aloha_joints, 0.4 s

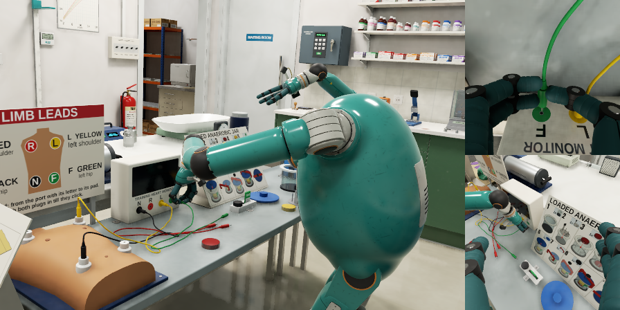R joints 16 87 37 139 -83 62 -66, 388 -236 418, 70 51 -50, 59 -81 0, 126, tips 0 -75 146, 12 74 147, -12 74 147. L joints 74 29 -58 76 57 -82 -43, 572 58 41, 22 -4 -97, 18 98 0, 4, tips 0 12 130, 12 -8 130, -12 -10 131. Torso joints 469. Base. Camera -239 1319 558, 43 -88 -21, -89 -45 6
[1.294, 0.513, -1.019, 1.326, 0.998, -1.436, -0.756, 0.03, 0.000, 0.012, 0.130, 0.012, -0.008, 0.130, -0.012, -0.010, 0.131, 0.275, 1.513, 0.640, 2.418, -1.454, 1.089, -1.160, 1.00, 0.000, -0.075, 0.146, 0.012, 0.074, 0.147, -0.012, 0.074, 0.147, 0.469, 0.000, 0.000, 0.000]

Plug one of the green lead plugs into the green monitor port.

[1.305, 0.496, -1.019, 1.281, 0.999, -1.423, -0.780, 0.00, 0.000, 0.002, 0.123, 0.012, -0.001, 0.126, -0.012, -0.001, 0.125, 0.275, 1.513, 0.640, 2.418, -1.454, 1.089, -1.160, 1.00, 0.000, -0.075, 0.146, 0.012, 0.074, 0.147, -0.012, 0.074, 0.147, 0.469, 0.000, 0.000, 0.000]
